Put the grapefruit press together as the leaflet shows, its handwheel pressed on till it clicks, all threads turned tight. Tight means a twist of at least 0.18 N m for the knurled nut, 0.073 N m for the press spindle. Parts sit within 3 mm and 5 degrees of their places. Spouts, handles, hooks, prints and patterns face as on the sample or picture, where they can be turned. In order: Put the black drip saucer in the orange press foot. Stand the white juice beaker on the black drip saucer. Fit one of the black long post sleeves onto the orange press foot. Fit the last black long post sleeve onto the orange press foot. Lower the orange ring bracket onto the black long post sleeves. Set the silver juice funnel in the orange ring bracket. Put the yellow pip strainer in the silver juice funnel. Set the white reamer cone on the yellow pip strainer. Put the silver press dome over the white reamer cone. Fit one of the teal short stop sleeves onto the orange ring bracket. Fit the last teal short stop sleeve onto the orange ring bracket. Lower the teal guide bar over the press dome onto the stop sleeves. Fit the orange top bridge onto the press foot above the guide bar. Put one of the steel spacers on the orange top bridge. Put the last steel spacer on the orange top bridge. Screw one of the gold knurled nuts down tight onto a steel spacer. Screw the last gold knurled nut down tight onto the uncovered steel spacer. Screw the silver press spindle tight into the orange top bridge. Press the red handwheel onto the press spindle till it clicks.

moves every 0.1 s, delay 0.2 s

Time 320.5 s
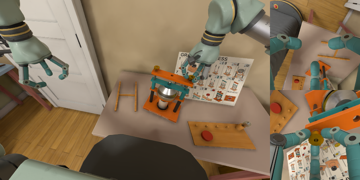C547 R563575338500600500483500599024t500482646i518511646m482511646e612538292 L426566323500600500437500578049t500533633i528484634m472484634e371531286

R502499499500453500500t500496500i503502500m497502500
R502499499500435501500i502501500
R502499499500427501500t500496500
R501499500500425501500t500497500i501500500
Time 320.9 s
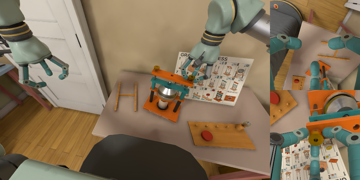C547 R563575338500600500453500588031t500478646i521513646m479512647e612536292 L426566323500600500437500578049t500533633i528484634m472484634e371531286

R501498500501425500500
R501499500501425500500t500498500
R501499500501425500500
R500499500500425500500
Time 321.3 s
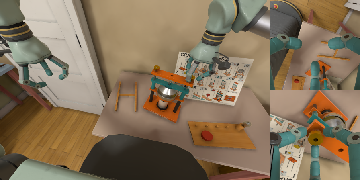C547 R563575339499600500402499522035t500475646i522513646m477513647e613531290 L426566323500600500437500578049t500533633i528484634m472484634e371531286

R500498500500425500500
R500498499500425500500
R500499498500425500500
R500499498500425501500
